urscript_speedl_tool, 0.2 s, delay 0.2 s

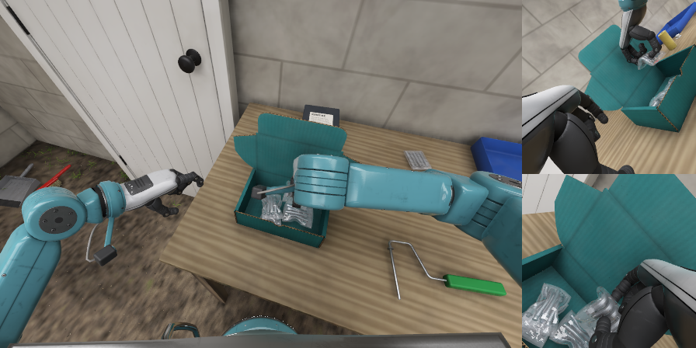R 84 443 280, 0 100 0, 19 0 98, 10, tips 18 29 106, 17 65 108, 6 43 73. L -166 436 263, 32 90 28, -68 43 -59, 44, tips 15 -7 120, 14 -88 120, 6 -43 75. Base. Head -1 53. Camera 558, 0 80 60, 100 0 0

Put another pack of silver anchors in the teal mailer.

speedl(in_tool([-0.001, 0.004, 0.019, 0.00, 0.00, 0.00]), a=5) # right
rq_move(232) # right
set_thumb([0.000, 0.000, 0.000]) # right
set_index([0.000, 0.000, 0.000]) # right
set_middle([0.000, 0.000, 0.000]) # right
speedl(in_tool([0.000, 0.000, 0.000, 0.00, 0.00, 0.00]), a=5) # left
rq_move(138) # left
set_thumb([0.000, 0.000, 0.000]) # left
set_index([0.000, 0.000, 0.000]) # left
set_middle([0.000, 0.000, 0.000]) # left
set_base([0.000, 0.000, 0.00])
set_head([0.00, 0.00])
